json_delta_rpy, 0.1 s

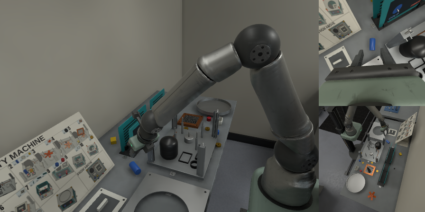R 572 81 144, 47 -22 -85, -42 -91 0, 51. Base. Camera 188 627 671, 41 -80 -44, -90 -43 -5

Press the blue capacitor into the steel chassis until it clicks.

{"arm": {"position": {"x": 9.7, "y": -5.9, "z": -18.6}, "rotation": {"roll": -0.6, "pitch": -2.0, "yaw": -1.4}}}
